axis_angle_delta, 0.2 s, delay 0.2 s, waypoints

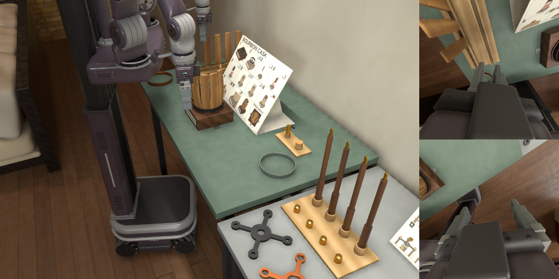R 249 -402 1109, 0 0 -100, 0 -100 0, 94. L 319 325 1016, 0 -2 -100, -17 -99 2, 24. Base. Camera 299 -1392 1684, 1 80 -60, 100 -4 -4

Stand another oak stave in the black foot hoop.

right position: 0.0 0.0 0.0; rotation: -1.00 -0.05 -0.04 0.1
left position: 1.5 9.7 -1.0; rotation: 0.04 0.02 1.00 24.8
base: 0.0 0.0 0.0
